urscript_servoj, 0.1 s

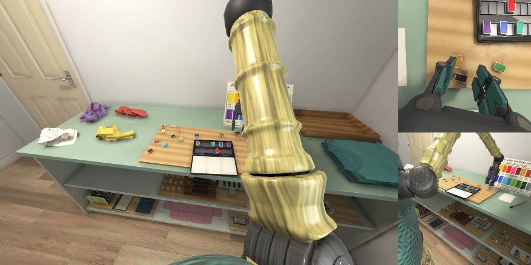R joints 138 23 -47 91 22 -66 -3, 533 -715 67, -16 29 -94, 88 48 0, 45. Torso joints 528. Base. Head -40 36. Camera 118 -57 572, 62 -52 -59, -64 -77 0
servoj([2.4147, 0.4009, -0.8188, 1.5949, 0.3789, -1.1586, -0.0492])
rq_move(153)
set_torso([0.528])
set_base([0.000, 0.000, 0.0000])
set_head([-0.6972, 0.6278])

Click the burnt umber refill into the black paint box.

servoj([2.4057, 0.4081, -0.8130, 1.5917, 0.3804, -1.1513, -0.0498])
set_base([0.000, 0.000, -0.0002])
